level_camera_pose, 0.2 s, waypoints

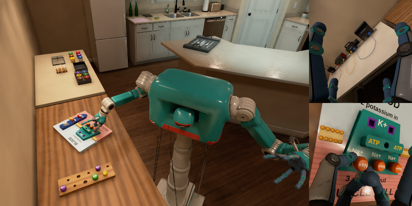R -390 981 1086, -49 85 -19, -33 2 94, 20, tips 0 -17 124, 94 0 110, 0 17 124, 17 0 79. L 502 651 502, -91 14 -38, -38 3 92, 126, tips 0 73 123, 73 0 123, 0 -73 123, -73 0 123. Base. Camera 1904, 2 57 82, 100 -3 0
R402745522451585481467502594020t500500500i500500500m500500500r500500500 L626663375409514462462503592126t500500500i500500500m500500500r500500500 B500500500

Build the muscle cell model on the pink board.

R402746522451585481467502594006t500503499m500495498r500500501 L625663375
